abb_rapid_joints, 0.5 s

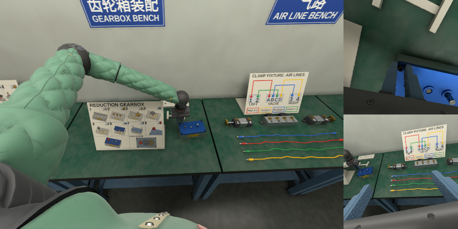R joints -14 47 68 135 -81 92 -10, 421 -583 1372, 77 40 -50, 46 -89 1, 110. L joints 87 36 -119 104 -101 61 97, 707 130 890, 0 0 -100, 43 -90 0, 14. Torso joints 836. Base. Head 16 47. Camera 137 19 1594, 65 19 -74, 28 -96 0
T_ROB_R: MoveAbsJ [-13.8,46.6,68.3,135.2,-81.3,91.9,-10.0], vmax, fine, tool0;
T_ROB_R: g_MoveTo 110.0;
T_ROB_L: MoveAbsJ [87.4,35.9,-118.6,104.1,-100.9,61.2,97.1], vmax, fine, tool0;
T_ROB_L: g_MoveTo 14.3;
Set_torso [835.5];
Set_base [0.0,0.0,0.0];
Set_head [16.0,47.0];

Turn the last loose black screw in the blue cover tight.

T_ROB_R: MoveAbsJ [-13.8,46.6,68.3,135.3,-81.3,91.9,-10.1], vmax, fine, tool0;
T_ROB_L: MoveAbsJ [83.9,37.4,-113.9,104.2,-102.9,64.2,159.6], vmax, fine, tool0;
Set_head [15.9,47.0];
